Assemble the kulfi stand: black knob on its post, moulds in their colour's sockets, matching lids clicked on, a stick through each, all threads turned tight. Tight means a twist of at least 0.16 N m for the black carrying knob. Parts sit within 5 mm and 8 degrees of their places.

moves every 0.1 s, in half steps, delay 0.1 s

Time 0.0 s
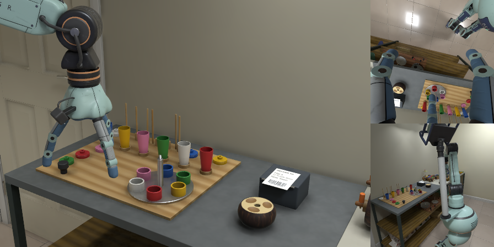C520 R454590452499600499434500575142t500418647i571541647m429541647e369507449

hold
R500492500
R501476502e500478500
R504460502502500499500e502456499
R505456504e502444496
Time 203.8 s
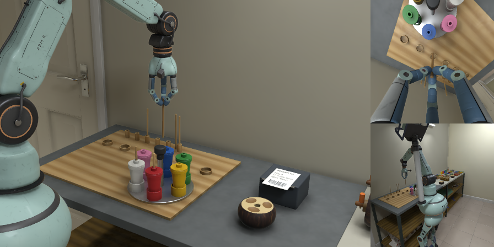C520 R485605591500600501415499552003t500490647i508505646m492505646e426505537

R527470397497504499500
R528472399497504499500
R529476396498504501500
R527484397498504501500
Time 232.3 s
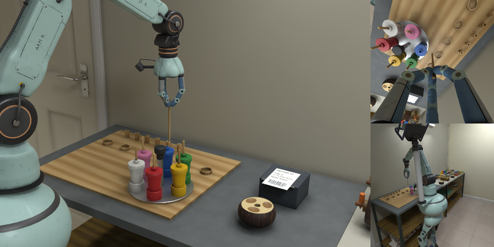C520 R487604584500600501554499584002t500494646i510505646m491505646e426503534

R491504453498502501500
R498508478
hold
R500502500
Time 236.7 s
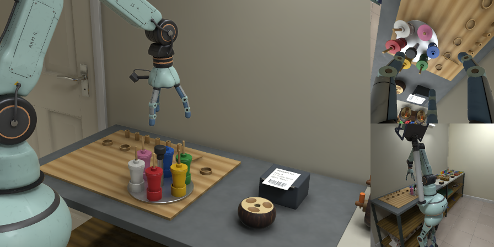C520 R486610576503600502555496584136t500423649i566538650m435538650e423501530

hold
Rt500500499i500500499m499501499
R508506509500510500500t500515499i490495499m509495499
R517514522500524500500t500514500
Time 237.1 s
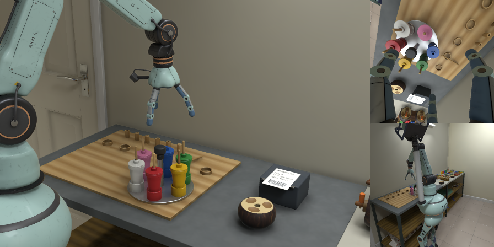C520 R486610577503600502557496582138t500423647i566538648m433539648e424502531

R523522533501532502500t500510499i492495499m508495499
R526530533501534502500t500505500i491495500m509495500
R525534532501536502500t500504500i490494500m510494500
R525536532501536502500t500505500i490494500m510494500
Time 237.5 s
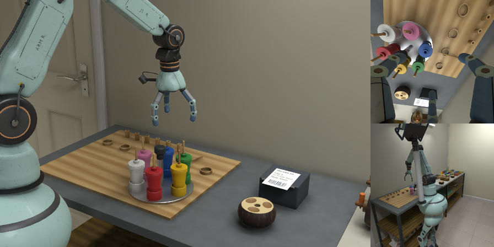C520 R492617584503600501576497565110t500436647i554531647m446531647e431507537

R525534532501536502500t500506500i490494500m509494500
R523534533500536500500t500507500i490494500m510494500
R523536533502536499500t500508500i490494500m510494500
R525536532503534501500t500508500i490494495m510494496
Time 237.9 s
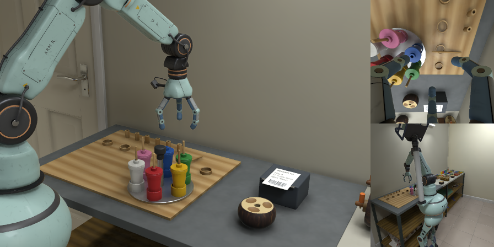C520 R497624591502600501591497541086t500444647i542524647m458524647e438514544

R525536532501536502500t500508500i490494491m510494491
R525536532501536502500t500508500i489494487m512493487
R524536530501534502500t500511495i490494491m510494490
R524536530500536500500t500512491i490495494m509495494
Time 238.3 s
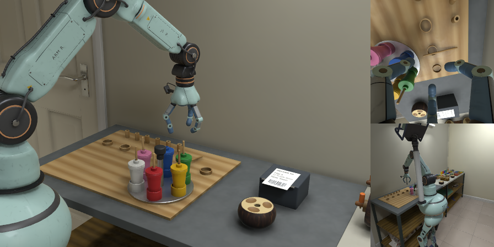C520 R503633597501600501599499515056t500455646i528516634m472516634e445523550

R523536533502536499500t500512488i491495498m509495498
R523536533502536499500t500512490i495497499m505497499
R524536530501536502500t500509495i497498500m504498500
R524538530501536502500t500507498
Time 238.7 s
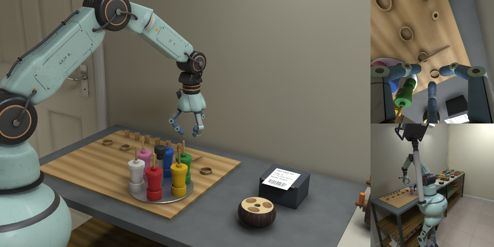C520 R508640604501600500599499487034t500471633i520512632m480511632e450532555

R524538530500536500500t500505500
R522538531500536500500t500505500
R522538531500534500500t500497501
R524538530503536501500t500502500
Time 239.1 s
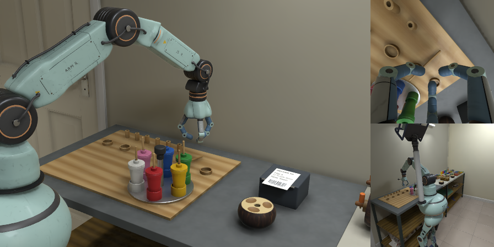C520 R513649611500600500592500461030t500476633i519511633m481511633e455544560

R522536526503534501500
R518534521500530500500
R510524515500520500500
R504510507
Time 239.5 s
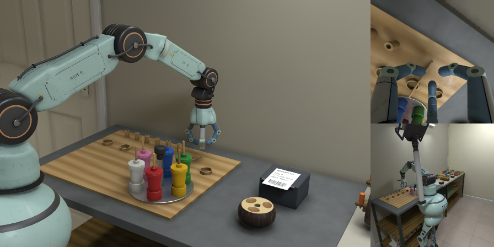C520 R517656615500600500581500442028t500478633i519511633m481511633e458554563

hold
hold
R491514489493500504500
R485530481487500509500
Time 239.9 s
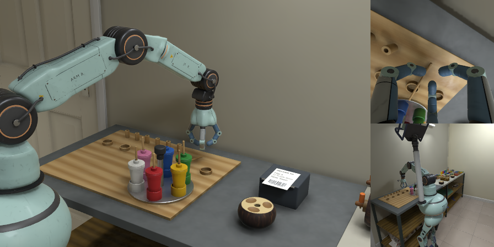C520 R516657615499600498581500441028t500478633i519511633m481511633e459555564

R490538488485500510500
R498534497487500509500
R500530500492500505500
R500522500
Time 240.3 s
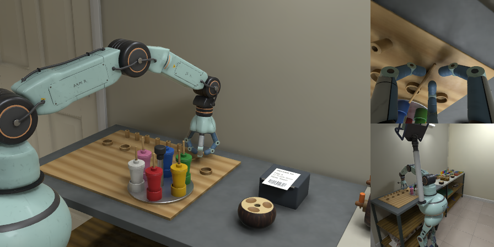C520 R515665613492599489581500441028t500478633i519511633m481511633e460566566

hold
hold
R500500500
Rt500505500i496498500m504497500
hold
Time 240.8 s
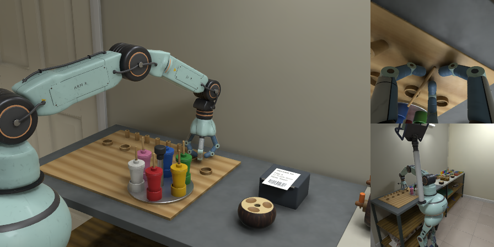C520 R514666613492599489581500441028t500478633i519511633m481511633e461567566

Rt500505500i496497500m504498500
Rt500504500i496497500m505498500
Rt500504500i496497500m505498500
Rt500504500i495498500m505497500
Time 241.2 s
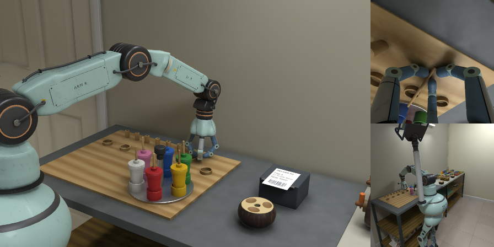C520 R514666613493599489581500441015t500485633i514508633m487508633e461567566

Rt500504500i495498500m504497500
Rt500505500i495498500m504497500
Rt500500499i495497500m505497500
Rt500499499i495496499m505497499
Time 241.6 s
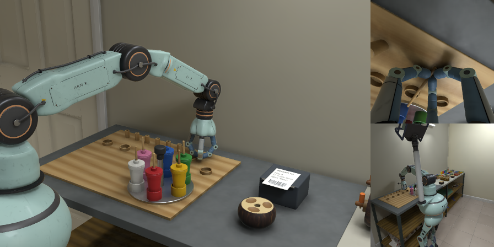C520 R514666613493599489581500441006t500489633i509506634m491506634e461567566

Rt500501499i497497499m503497499
Rt500504498i497498497m503498497
Rt500506497i496497495m504497495
hold
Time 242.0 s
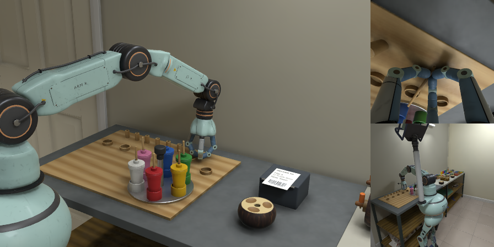C520 R514666613492599489581500441004t500487633i507505634m493505634e461567566

hold
hold
R500494500
R500488500
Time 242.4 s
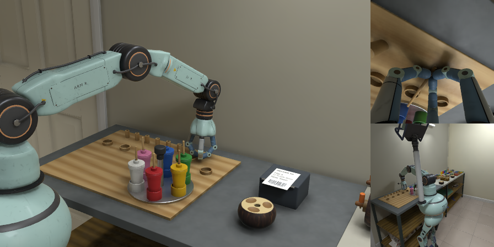C520 R514666613492599489581500441004t500488633i507506633m493505633e460566566

R500484500
R500482500
R500474500
R500468500
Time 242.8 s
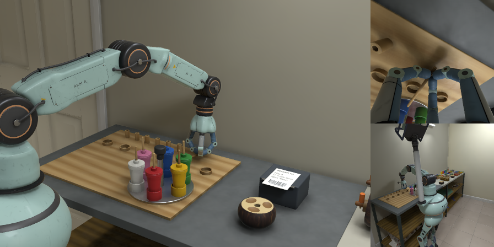C520 R515662613493599489581500441004t500488633i507506633m493505633e460565566

R499480498
R499494498
hold
hold
R500494500514496500500
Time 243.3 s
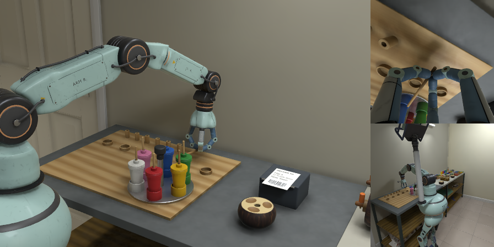C520 R514659613493599489581500441004t500488633i507506633m493505633e460562565

R499486498529492498500
R500472496534492495500
R500460496536492493500
R496448498535490492500
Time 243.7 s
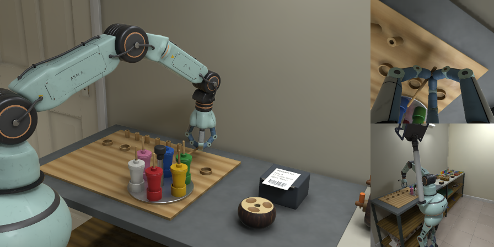C520 R514654613495599509584509447004t500488633i507506633m493505633e458546558

R494438499533490493500
R488430503533490493500
R484424508535492492500
R473420517535492492500
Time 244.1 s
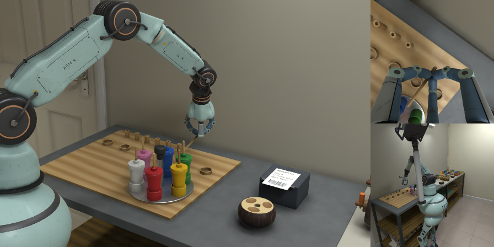C520 R512640614500594534588516456004t500488633i507506633m493505633e453530549

R461422525534490490500
R446436537534490490500
R430450547534492490500
R421470555536492489500
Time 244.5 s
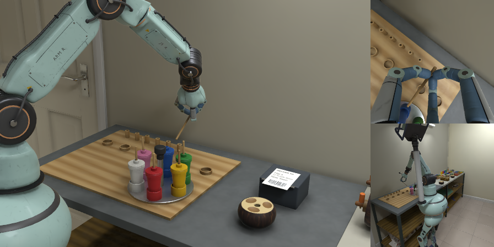C520 R503624621504582557592519467004t500488633i507506633m493505633e443518545

R417488560536492489500
R417498560535494487500
R419502559535494487500
R421502558535494487500
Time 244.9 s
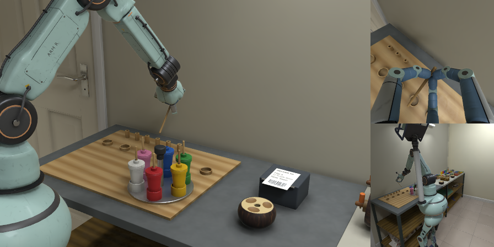C520 R484621635507564576596518476004t500488633i507506633m493505633e436516548

R424502556534496486500
R430504550535496485500
R435506547535496485500
R444508543534498486500
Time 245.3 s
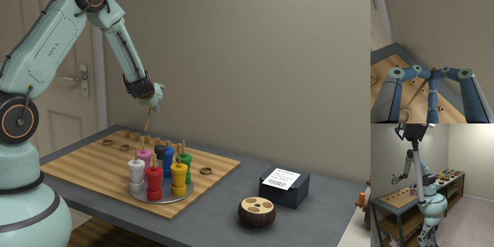C520 R468622647510542590598512484004t500488633i507506633m493505633e434520557

R448508538534498486500
R456512531535498485500
R464516525535498485500
R479516516532500484500
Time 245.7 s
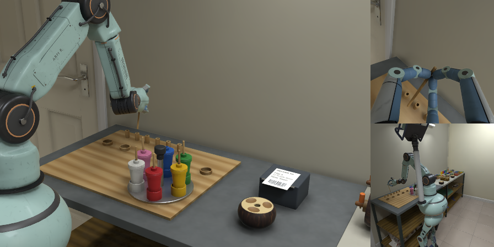C520 R457623655512517598599505487004t500488633i507506633m493505633e434532569

R491514508531500485500
R495510503521500491500
hold
hold
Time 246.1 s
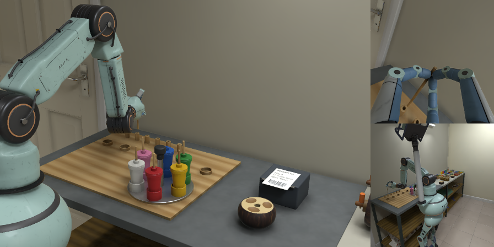C520 R455625657513499599599499487004t500488633i507506633m493505633e436541574

R500500500502500499500
hold
hold
R497510499498500501500
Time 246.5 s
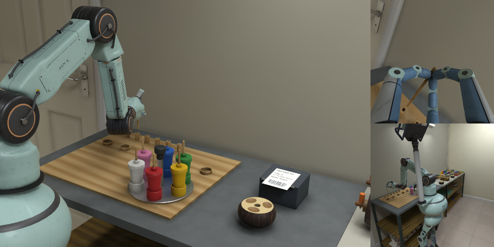C520 R455625657513498599599498487004t500488633i507506633m493505633e436542575

R494518499498500504500
R496516500
R498512501
R500510500
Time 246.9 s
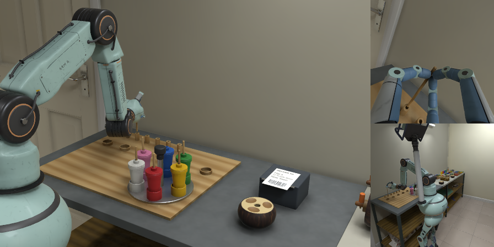C520 R454628657513499599599500487004t500488633i507506633m493505633e436543576

R500510500
R500512500
R500512500
hold
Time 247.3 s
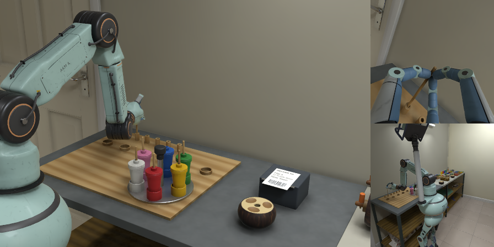C520 R454630657513499599599500487004t500488633i507506633m493505633e436546577

R500502500
hold
hold
R500514500
R500526500
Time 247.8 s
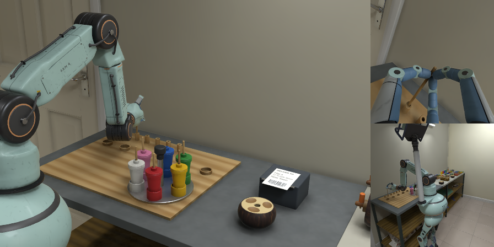C520 R454632657513499599599500487004t500488633i507506633m493505633e437547578

R500526500
R500518500
R500512500t500501499i500498498m500499498
Rt500494500i507503499m493503499
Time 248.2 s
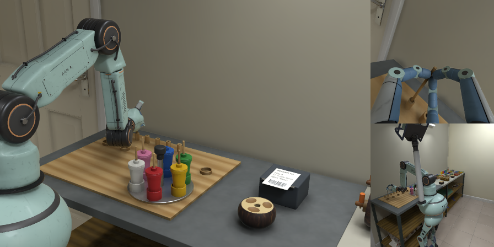C520 R454637657513499599599500487004t500488632i507506633m493505633e438551579

Rt500489501i512505500m488506500
Rt500489501i512506501m488506501
Rt500494500
hold
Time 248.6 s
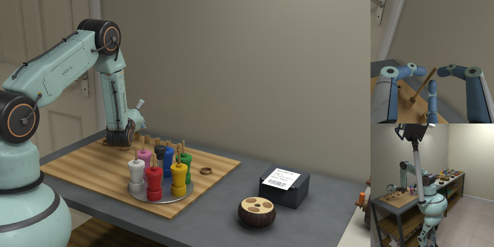C520 R454637657513499599599500487027t500477633i518511633m482511633e438551579

Rm499500500
hold
hold
hold
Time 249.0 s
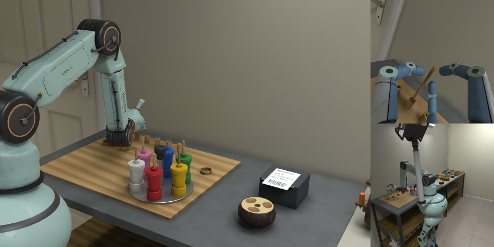C520 R454637657513499599599500487031t500477633i520512633m480512633e438551579

hold
hold
hold
R500500488
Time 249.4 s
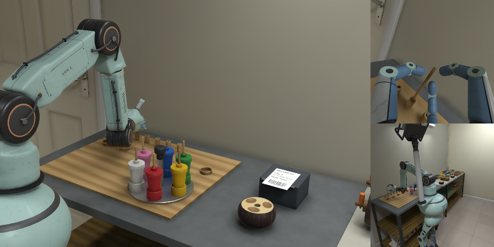C520 R454637657513499599599500487031t500477633i520512633m480511633e438551579

R497498476
R498492471
R496484472497500499500
R497476481488494503500
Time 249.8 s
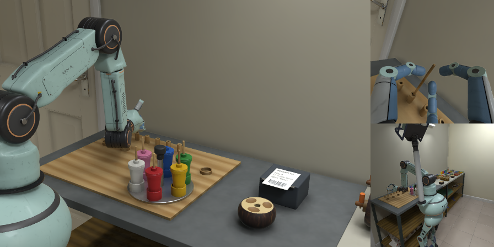C520 R454635652513499599599500487031t500477633i520512633m480511633e439550578

R499470491477490508500
R501468494472488508500
R500470496472488508500
R501472497472488508500
